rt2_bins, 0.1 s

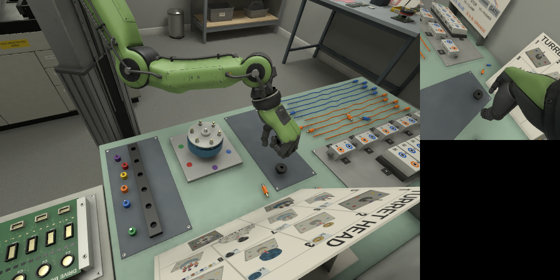R 608 -361 945, -1 0 -100, 82 -57 -1, 26, tips 15 17 124, 15 75 125, 6 43 74, -10 40 66. Base. Camera 457 -740 1365, -5 67 -74, 99 13 5

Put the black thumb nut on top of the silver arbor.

0 136 127 119 128 127 131 193 128 128 128 128 128 128 128 128 128 128 128 128 128 128 128
